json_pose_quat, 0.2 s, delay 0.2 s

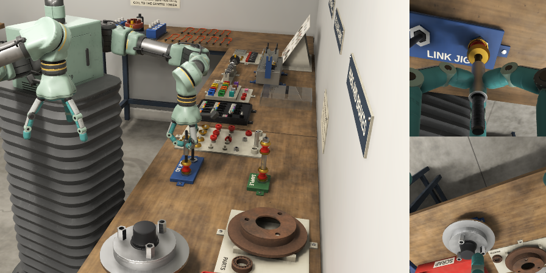R 383 -370 284, 1 0 -100, 55 84 0, 142, tips 0 -82 147, 71 41 147, -71 41 147. L 518 36 108, 0 0 -100, 85 -52 0, 11, tips 0 14 131, 12 -6 132, -12 -6 132. Base. Camera 1246 -1190 776, -43 81 -40, 87 49 3
{"right": {"position": [0.383, -0.370, 0.284], "rotation": [0.003, 0.285, 0.959, 0.000], "gripper": 0.142, "thumb": [0.000, -0.082, 0.147], "index": [0.071, 0.041, 0.147], "middle": [-0.071, 0.041, 0.147]}, "left": {"position": [0.518, 0.036, 0.108], "rotation": [0.001, -0.873, -0.487, 0.000], "gripper": 0.011, "thumb": [0.000, 0.014, 0.131], "index": [0.012, -0.006, 0.132], "middle": [-0.012, -0.006, 0.132]}, "base": [0.000, 0.000, 0.000]}

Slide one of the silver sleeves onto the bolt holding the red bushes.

{"right": {"position": [0.383, -0.369, 0.284]}, "left": {"position": [0.518, 0.036, 0.084], "rotation": [0.000, -0.873, -0.487, -0.001], "gripper": 0.000, "thumb": [0.000, 0.006, 0.126], "index": [-0.001, 0.001, 0.122], "middle": [0.001, 0.001, 0.122]}}
